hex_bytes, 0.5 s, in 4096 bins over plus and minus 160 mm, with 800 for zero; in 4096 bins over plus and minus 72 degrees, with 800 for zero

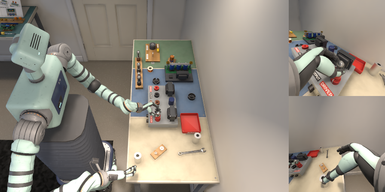R -87 994 349, 28 57 77, 94 0 -34, 81, tips 13 -10 103, 18 89 104, 3 90 105. L 90 1139 722, 74 52 -42, -49 0 -87, 20, tips 13 -21 104, 18 -54 106, 3 -54 105. Base. Camera 1262, 0 80 60, 100 0 0

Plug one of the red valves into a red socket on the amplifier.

8008008008008008000008008008008008008008008008007BE80582A800800800EF28067B37DC7FD82B7E78058117F8800800800
